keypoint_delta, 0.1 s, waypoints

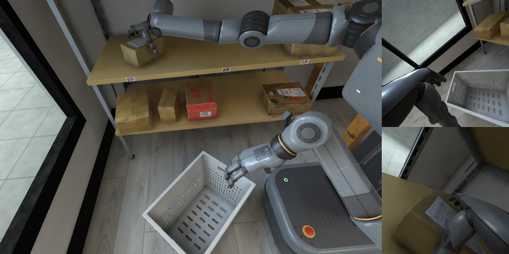R -250 394 902, -20 97 15, -76 -25 60, 96, tips 17 -35 107, 32 130 106, 6 131 108, -20 130 104. L 134 528 296, 0 100 0, 100 0 7, 96, tips 17 13 122, 29 -106 123, 6 -107 125, -18 -107 121. Camera 1176, -5 73 68, 100 7 0

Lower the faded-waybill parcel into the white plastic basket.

R505500498498501500498499500t500497498i500501500m500501500r500500500 L500501500
